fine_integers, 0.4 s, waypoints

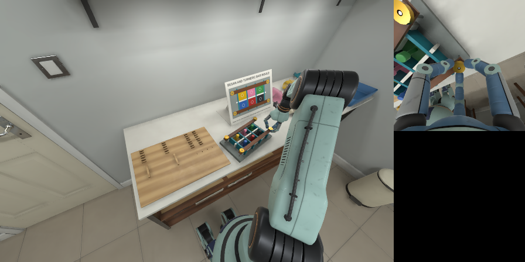R 342 -480 885, 1 -1 -100, -87 -50 0, 23, tips 0 -20 147, 17 9 147, -16 10 147. Base. Head -26 49. Camera 45 176 1485, 60 -29 -75, -43 -90 0
34219,-48024,88509,27170,-15698,135,2300,0,-2012,14695,1673,935,14681,-1646,990,14716,0,0,0,-4492,8491

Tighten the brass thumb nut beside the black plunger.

34179,-48053,88500,27165,-15702,134,368,0,-221,13831,-584,-287,13327,601,-361,13360,-10,-7,-1,-4513,8496
